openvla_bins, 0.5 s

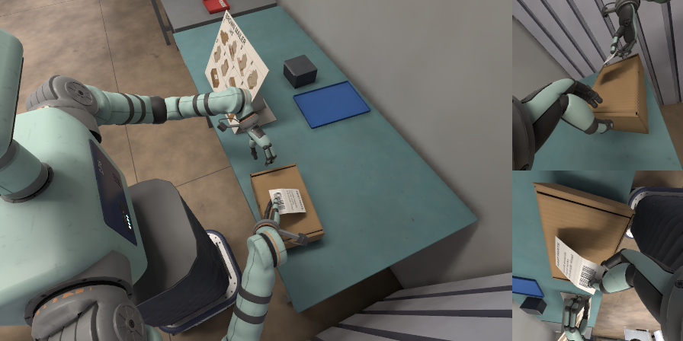R 54 91 701, 25 -77 59, -24 54 80, 0, tips 13 36 104, 18 44 105, 3 44 105. L 18 -36 807, 5 74 67, -78 -39 49, 36, tips 13 -15 104, 17 -63 105, 3 -63 105. Base. Camera 1589, -3 -50 -87

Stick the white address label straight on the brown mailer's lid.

128 128 128 128 128 128 0 128 128 128 128 128 128 128 128 128 178 134 122 173 168 169 112 128 128 128 128 128 128 128 128 128 128 128 128
